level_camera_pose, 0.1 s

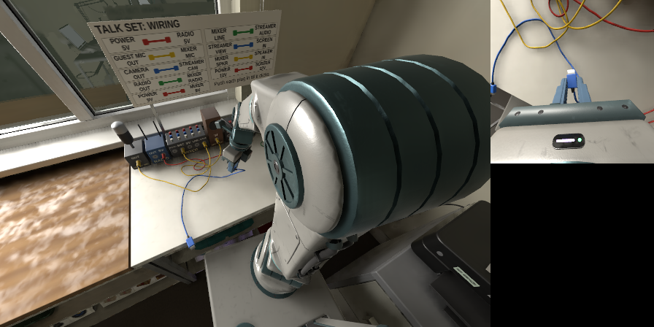R -45 467 391, -23 97 4, 53 9 85, 18. Base. Camera 547, 0 75 66, 100 0 0
R489617348477597504553509585018 B500500500

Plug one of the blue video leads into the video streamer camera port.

R496617361475597501554513583000
